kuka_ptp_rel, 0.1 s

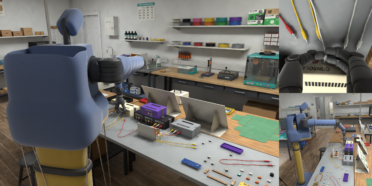R joints 88 8 -124 64 -57 9 91, 917 -35 32, 4 -2 -100, 51 86 0, 0, tips 0 -13 159, 15 7 159, -15 13 161. Torso joints 906. Base. Camera -1071 -642 890, 93 19 -30, 20 -98 -1

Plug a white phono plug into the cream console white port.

GRIP(12.9)
SET_thumb({thumb_x 0.0, thumb_y -3.2, thumb_z 0.8})
SET_index({index_x 0.0, index_y 3.1, index_z 0.5})
SET_middle({middle_x 0.0, middle_y 2.7, middle_z 0.3})
